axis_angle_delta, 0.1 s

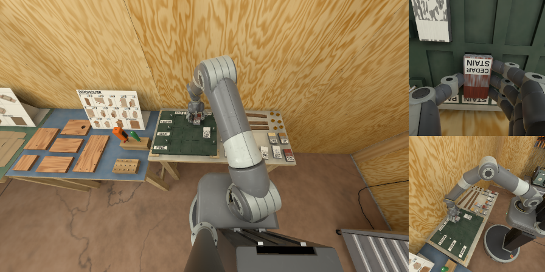R 638 220 56, 0 0 -100, 2 100 0, 45, tips 0 -35 176, 30 34 178, 0 33 178, -30 33 178. Base. Camera 7 158 879, 50 1 -87, 1 -100 0

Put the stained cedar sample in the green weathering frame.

position: 0.0 0.0 -0.4; rotation: 0.45 -0.89 -0.08 0.1; gripper: 3.0; thumb: 0.0 1.1 -0.3; index: 0.0 -0.7 -0.2; middle: 0.0 -0.7 -0.1; ring: 0.0 -0.7 -0.1
base: 0.0 0.0 0.0
